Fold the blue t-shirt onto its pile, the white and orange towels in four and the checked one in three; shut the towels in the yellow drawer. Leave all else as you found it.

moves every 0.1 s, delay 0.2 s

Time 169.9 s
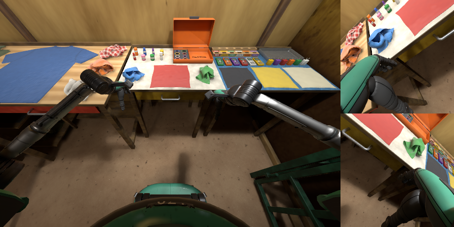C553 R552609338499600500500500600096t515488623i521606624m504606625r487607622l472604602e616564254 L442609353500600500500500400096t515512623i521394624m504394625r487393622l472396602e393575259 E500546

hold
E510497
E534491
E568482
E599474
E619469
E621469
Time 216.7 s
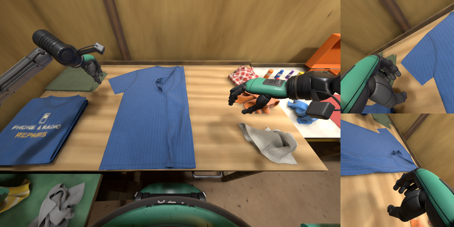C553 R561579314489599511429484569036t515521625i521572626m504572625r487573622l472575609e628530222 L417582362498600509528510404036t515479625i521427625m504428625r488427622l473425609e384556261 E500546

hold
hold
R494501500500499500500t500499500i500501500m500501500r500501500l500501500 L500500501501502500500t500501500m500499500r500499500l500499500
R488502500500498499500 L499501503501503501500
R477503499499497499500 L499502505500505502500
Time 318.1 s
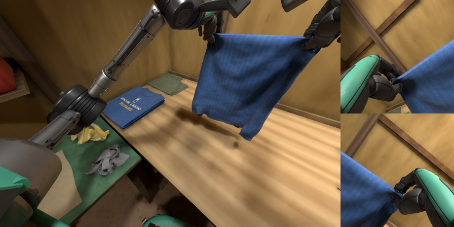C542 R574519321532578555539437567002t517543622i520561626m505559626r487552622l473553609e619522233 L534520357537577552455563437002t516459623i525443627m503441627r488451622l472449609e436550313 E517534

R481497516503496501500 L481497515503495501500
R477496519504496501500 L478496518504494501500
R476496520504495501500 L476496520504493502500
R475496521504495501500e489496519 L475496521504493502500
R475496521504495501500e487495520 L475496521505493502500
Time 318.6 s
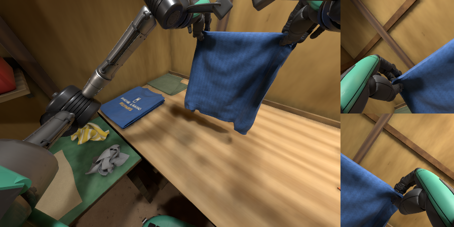C542 R565518329527575560536434566002t517543622i520561626m505559626r487552622l473553609e616521240 L525518365531575558459566437002t516459623i525443627m503441627r488451622l472449609e432550312 E517534

R475496521504495501500e486498519 L475496520505493502500
R475497521504495501500e486499519 L475497520504493502500
R476496521504495501500e486498517 L476496521504493502500
R476496521504495501500 L475496522505493502500
R475496521504495501500 L475495521505493502500
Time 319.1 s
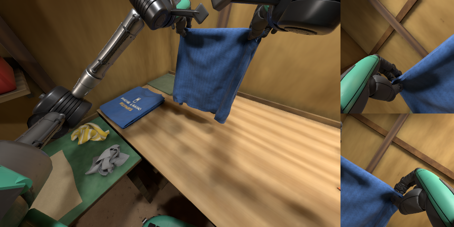C542 R551517341520572567531431565001t517543622i520561626m505559626r487552622l473553609e609519251 L511517377520572567465569437002t515459623i525443626m503441627r488451622l472449609e426549310 E517534

R475496520504495501500 L475497521505493501500
R475496521504495501500 L476497521504493501500
R476496521504495501500e484498514 L476497521504493502500
R476497521504495501500 L475496521505493502500
R476497521505495501500 L476497521505494502500
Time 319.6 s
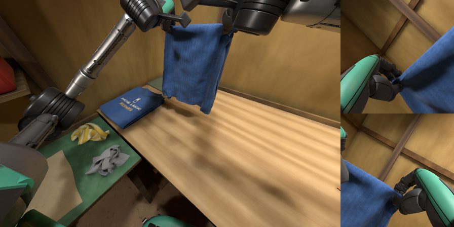C542 R538515353512568573526427563001t517543622i520561627m505559626r487552622l473553609e600520261 L497515389509566574470573438002t515459623i525443626m503441627r488451622l472449609e421549309 E517534

R476498521504494502500 L476499521504494502500
R476499521504493502500 L475499522503495501500e492497497
R477499522504493502500 L475500522503496501500
R477500522504493503500 L475500522503496501500
R477500522503493503500e484504510 L475501522503495501500
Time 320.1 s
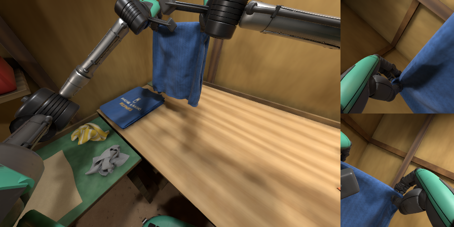C542 R524514365503563578522424561001t518544622i520561627m505559626r487552622l473553609e591521268 L484514401499561579475576441002t515459623i525443626m503441627r488451622l472449609e418549308 E517534

R477500522503493503500e482502510 L476500522503495501500
R477499522504493503500e482502509 L476500522504496502500
R477500521504493502500 L476500522504496502500
R477500521504493502500 L476501522503495501500
R477500522503493503500i499476490 L476500522503495501500
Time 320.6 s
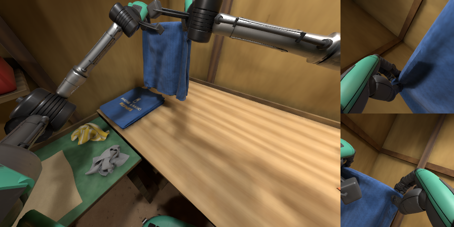C542 R511514377490559580518422559001t518544622i520561627m505559626r487552622l473553609e581523274 L470514413491556582477579443002t515458623i525443626m503440627r488451622l472449609e416548307 E517534

R477500523503493503500 L476500522503496501500
R477500522504492503500 L475500522503496501500
R477500522504493503500e474501506 L475500522504495502500
R478500522504493503500e473496504 L476501522504495502500
R477498522504493503500e468498504 L476500522503496501500
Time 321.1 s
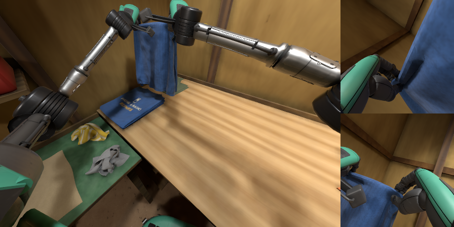C542 R497515390476554581513419557001t518544622i519561626m505558626r487551622l473553609e569526279 L457515425483552584480581445002t514458623i525443626m503440627r488451622l472449609e418548308 E517534

R478499522503493503500e463503504 L476500522503496501500
R479499520503494502500e460504502 L477500520503496501500
R482499517503495502500 L480500518503496501500
R487499512502496502500 L485500513502497501500
R493499508502497502500 L491499508502498501500
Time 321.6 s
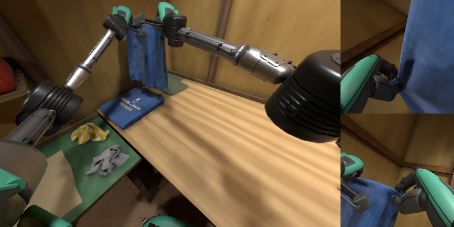C542 R484515401465548580510417554001t518544622i519561626m505558626r487551622l473553609e550526281 L444515437476548585483584448002t514458623i525443626m503440627r488451622l472449609e422545310 E517534

R498498503 Lm502515493
hold
hold
hold
R502499500
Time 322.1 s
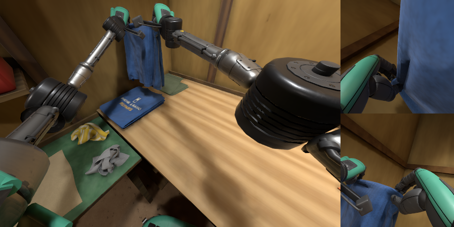C542 R481515404461546580509416553001t518544622i519561627m505558626r487551622l473553609e538527279 L441515440473546585483584449002t514458623i525443626m503440627r488451622l472449609e425544311 E517534

hold
R502499500500500500500
hold
hold
R502498499
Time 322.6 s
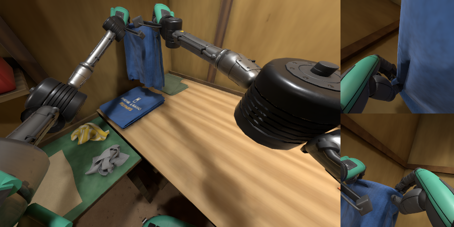C542 R481515404461546580509416553001t518544622i519561627m505558626r487551622l473553609e537527279 L441515440473546585483584449002t514458623i525443626m503440627r488451622l472449609e425544311 E517534

hold
hold
hold
hold
hold
hold
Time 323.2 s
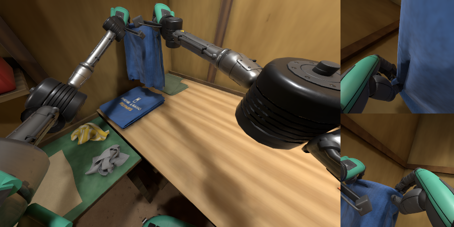C542 R481515404461546580509416553001t518544622i519561627m505558626r487551622l473553609e538527279 L441515440473546585483584449002t514458623i525443626m503440627r488451622l472449609e425544311 E517534

hold
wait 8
R501501499 L499502500500501500500
R500504498500501500500 L498505499
R499509497500502500500 L496510498500503499500
R498514495500503500500 L494513497499504499500
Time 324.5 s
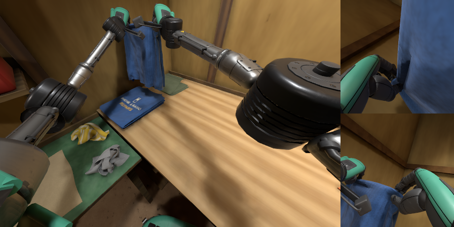C542 R481516404461546580509416553001t518544622i519561627m505558626r487551622l473553609e538527280 L441516440474546585483584449002t514458623i525443626m503440627r488451622l472449609e425544311 E517534

R496517494500503500500 L492517496499505499500
R495518493500503501500 L492518494499505499500
R494517491499501501500 L491518492498504499500e480505490
R493515489498500501500 L490516490498502500500
R492515488497500501500 L490515489497501501500
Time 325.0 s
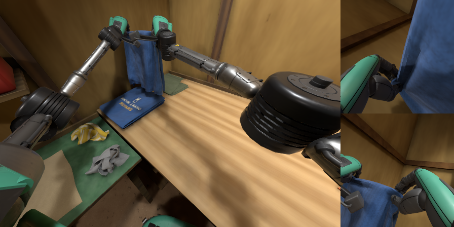C542 R479524401465546581512416553001t518544622i519561627m505558626r487551622l473553609e542532281 L438524438481548586480584449002t514458623i525443626m503440627r488451622l472449609e418548308 E517534

R490515488497500501500 L489516489497501501500
R491515489497500501500 L488516489497501501500
R491515489496500500500e505502501 L489516489497501502500
R490514488496500500500e504502500 L489515489496501502500
R490514488497499501500e504504500 L489515489496501501500
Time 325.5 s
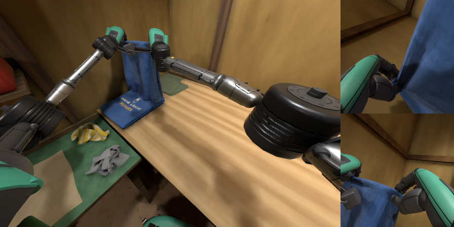C542 R474533396465550579514419557001t518544622i519561627m505558626r487551622l473553609e546537281 L433533432483551584478581446002t515458623i525443626m503440627r488451622l472449609e409551302 E517534

R491514488497499501500 L489515488497501501500
R491515489497500501500 L490516488497501501500
R492513490497500501500 L491515490497501501500
R492511490 L491513491497501501500
R495509493498500500500 L493509493498501501500
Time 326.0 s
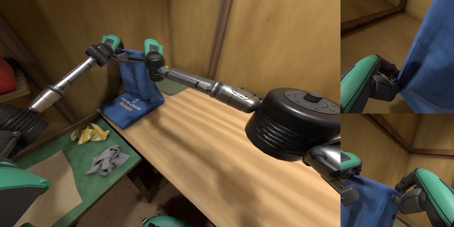C542 R469541390464554576514423562001t518544622i519561627m505558626r487551622l473553609e547539282 L427541426483556581475577442002t515458623i525443626m503440627r488451622l472449609e400552296 E517534

R497505495 L496506495
R499502497
hold
hold
hold
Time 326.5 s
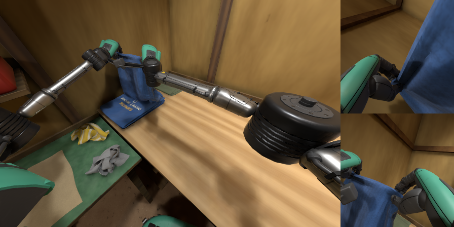C542 R467545387464556574514425564001t518544622i519561627m505558626r487551622l473553609e547541281 L425545424484557580473576440002t515458623i525443626m503440627r488451622l472449609e397552293 E517534

hold
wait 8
Le505509502
L500499500e509518503
Le512522503
Le514523504
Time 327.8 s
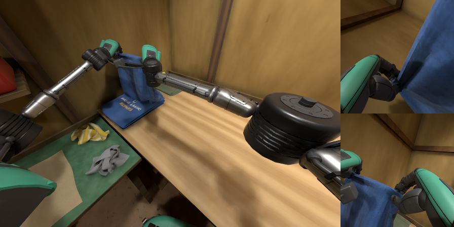C542 R467545387464556574514425564001t518544622i519561627m505558626r487551622l473553609e547541281 L425545424484557580473576440002t515458623i525443626m503440627r488451622l472449609e397554293 E517534

Le517523504
L500499500e520524505
Le523523505
Le525522506
Le528520506
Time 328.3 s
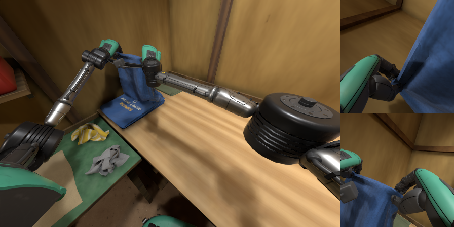C542 R467545387464556574514425564001t518544622i519561627m505558626r487551622l473553609e547541281 L425545424484558580473576440002t515458623i525443626m503440627r488451622l472449609e405565294 E517534

L500499500e531519507
Le534516507
L500499500e536513507
Le528507506
hold
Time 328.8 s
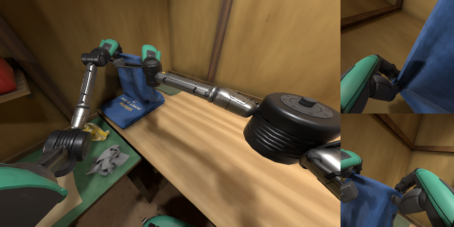C542 R467545387464556574514425564001t518544622i519561627m505558626r487551622l473553609e547541281 L425545424484558580473575440002t515458623i525443626m503440627r488451622l472449609e420576297 E517534

R500499499 L499499500
hold
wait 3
R499501498500500501500 L498501498
R497504496 L497504497
R495508493499499501500 L494508494
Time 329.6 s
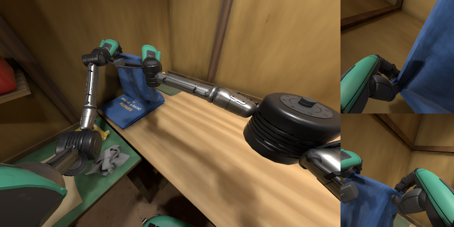C542 R467545387464556574514425564001t518544622i519561627m505558626r487551622l473553609e547541281 L425545424484558580473575440002t515458623i525443626m503440627r488451622l472449609e427578299 E517534

R493511491 L492511492500501499500
R492514490498499501500 L490514490
R490515488498499501500 L490516488499502499500
R491516488498499501500e501506500 L490517488
R491516488498498500500 L489516488500501499500
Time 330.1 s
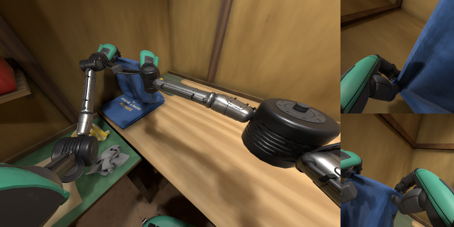C542 R464550384462557573515426566001t518544622i519561627m505558626r487551622l473553609e547544281 L422550420485558580473576440002t515458623i525443626m503440627r488451622l472449609e424582295 E517534

R491517488498498500500 L489517489500501499500
R490516488 L489516489499502499500
R490516488499499501500 L489517488499502499500
R490516488498498501500 L490517488500502498500e492507485
R490517488498498501500 L490517488
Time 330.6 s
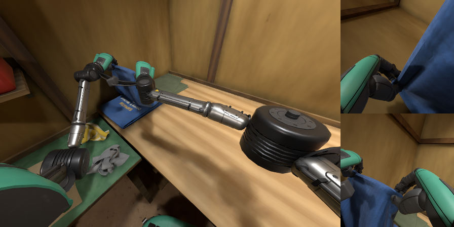C542 R458559378460559570513428568001t518544622i519561626m505558626r487551622l473553609e546548281 L416559414488559580473575440002t515458623i525443626m503440627r488451622l472449609e417587287 E517534

R491516489498499501500 L490516489499501499500
R492515489498499501500 L490515489499501499500
R492512490 L491513491499501499500
R494510493499499501500e499502500 L494510493
R496506495 L496506495500501500500
